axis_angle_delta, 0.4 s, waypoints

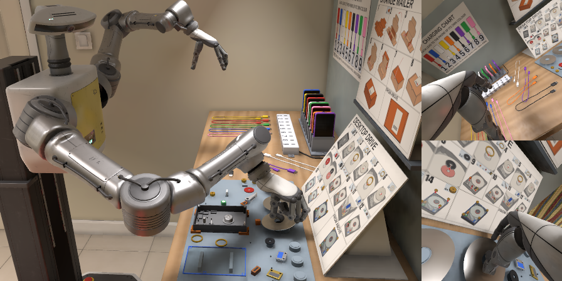R 723 -202 42, 13 -6 -99, 89 -43 14, 15, tips 16 29 122, 18 72 123, 7 47 74, -11 43 66. L 452 418 335, 0 0 -100, -100 0 0, 104, tips 9 10 133, 25 -112 135, 6 -113 135, -11 -113 131. Base. Camera 605 -1133 662, -9 92 -38, 100 9 -2

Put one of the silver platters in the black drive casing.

right position: 0.0 0.0 1.7; rotation: -0.37 0.84 -0.39 0.1; gripper: 0.0; thumb: 0.0 0.5 -0.1; index: 0.1 -0.6 -0.2; middle: 0.0 0.0 -0.4; ring: 0.0 0.1 -0.4
left position: 0.0 0.0 0.0
base: 0.0 0.0 0.0
